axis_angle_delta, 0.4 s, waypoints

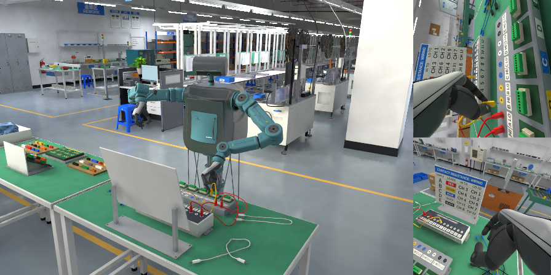R 521 -101 383, -12 45 -88, 99 -1 -14, 11, tips 18 28 107, 17 65 107, 7 43 74. L 473 297 102, 32 46 -83, -81 58 0, 0, tips 15 -37 124, 16 -57 126, 7 -45 63. Base. Camera 1744 1151 832, -79 -55 -28, -57 82 1

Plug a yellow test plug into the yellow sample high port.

right position: 0.0 0.0 0.0; gripper: 1.1; thumb: 0.0 0.0 0.0; index: 0.0 0.0 0.0; middle: 0.0 0.0 0.0
left position: 1.9 0.1 -1.3; rotation: 0.85 -0.53 -0.02 0.6; thumb: 0.4 -2.6 -1.1; index: 0.5 2.6 -1.2; middle: 0.0 0.0 0.0
base: 0.0 0.0 0.0
